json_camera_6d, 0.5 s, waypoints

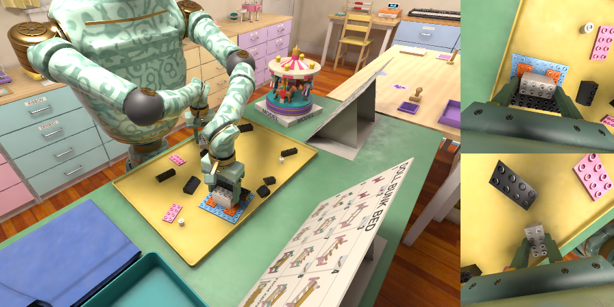R -112 -56 996, 1 78 63, -97 15 -18, 31. L -19 115 725, 1 78 62, -86 -31 41, 74. Base. Camera 598, -1 -78 -62
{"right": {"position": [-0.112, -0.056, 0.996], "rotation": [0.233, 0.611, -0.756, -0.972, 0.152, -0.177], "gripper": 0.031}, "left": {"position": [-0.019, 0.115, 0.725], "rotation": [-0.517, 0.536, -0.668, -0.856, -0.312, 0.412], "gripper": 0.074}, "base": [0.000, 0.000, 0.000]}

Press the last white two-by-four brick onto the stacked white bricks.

{"right": {"position": [-0.112, -0.056, 0.996], "rotation": [0.234, 0.611, -0.756, -0.972, 0.154, -0.177], "gripper": 0.021}, "left": {"position": [-0.007, 0.084, 0.720], "rotation": [-0.537, 0.524, -0.661, -0.843, -0.330, 0.424], "gripper": 0.074}, "base": [0.000, 0.000, 0.000]}
